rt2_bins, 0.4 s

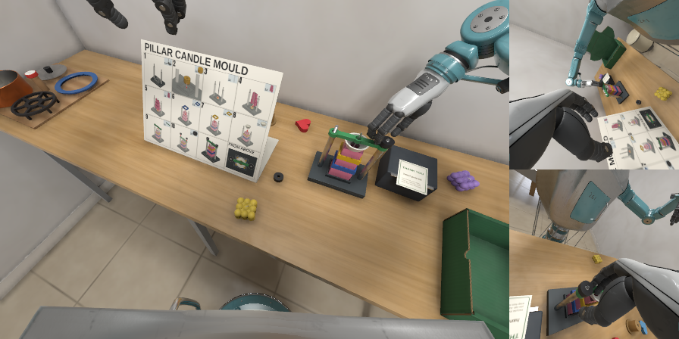R 500 -296 178, -1 1 -100, -39 92 1, 37, tips 16 22 124, 21 76 126, 4 72 125. L 452 153 419, 46 -3 -89, 7 100 0, 54, tips 15 -12 124, 21 -81 125, 4 -82 125. Base. Head 2 54. Camera 146 3 522, 58 2 -81, 3 -100 0

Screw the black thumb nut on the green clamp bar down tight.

0 111 142 128 128 128 128 162 128 128 128 127 127 128 128 128 128 128 128 128 128 128 128 113 128 128 128 128 128 128 128 128 128 128 128 128 128 128
